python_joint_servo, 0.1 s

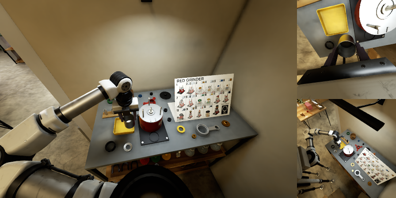R joints -87 95 76 130 77 98 121, 569 129 186, 0 1 -100, 24 -97 -1, 55. Torso joints 636. Base. Head 4 44. Camera 252 5 632, 72 5 -69, 6 -100 0
arm.servo_j([-1.516, 1.656, 1.329, 2.277, 1.349, 1.704, 2.113])
arm.gripper.move(0.055)
torso.move(0.636)
base.move(0.000, 0.000, 0.000)
head.move(0.065, 0.761)

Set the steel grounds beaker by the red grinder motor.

arm.servo_j([-1.389, 1.720, 1.254, 2.305, 1.241, 1.702, 1.938])
arm.gripper.move(0.044)
base.move(0.000, 0.000, 0.001)
